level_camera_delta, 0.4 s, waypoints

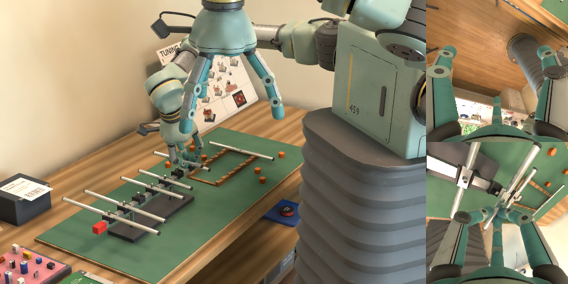R -57 769 1649, 22 92 33, 52 -39 76, 7, tips 0 -17 148, 8 5 146, -7 5 147. L 16 372 974, 0 100 0, -38 0 92, 142, tips 0 82 147, 71 -41 147, -71 -41 147. Base. Camera 906, 0 40 92, 100 -1 0

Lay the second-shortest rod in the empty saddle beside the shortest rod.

R498506498500500500493t500508496i497494497m503493497 L501500501500500500500 B500500500
